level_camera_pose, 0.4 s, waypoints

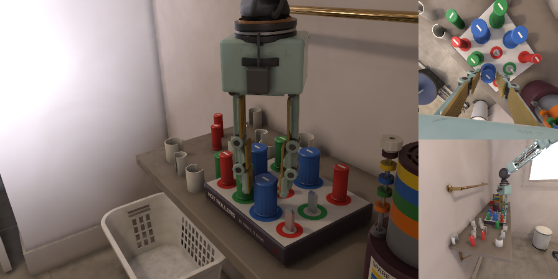R 75 331 560, 0 100 -1, 95 0 -31, 51. Camera 439, -3 41 91, 100 7 0
R519583390500600499595500469051

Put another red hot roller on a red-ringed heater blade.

R518577390500600499595500469050
